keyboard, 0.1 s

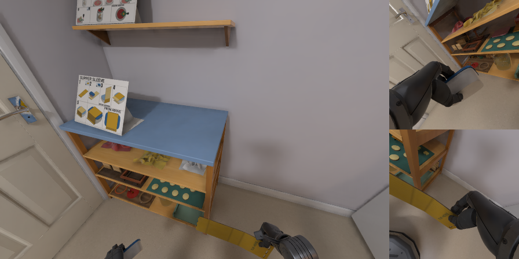R 274 730 216, -20 98 -10, 29 15 95, 0, tips 16 39 124, 22 52 126, 5 51 125, -13 49 121, -27 49 109. L -301 762 175, -15 94 32, 56 34 -75, 40, tips 16 -17 125, 21 -73 125, 4 -72 125, -13 -70 122, -28 -69 109. Base. Head 5 28. Camera 1326, -1 56 83, 100 1 0

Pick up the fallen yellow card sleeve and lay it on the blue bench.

R> d7 r16 s1 k2 e2 j3 L> d3 r12 w6 i2 e2 j1 x15
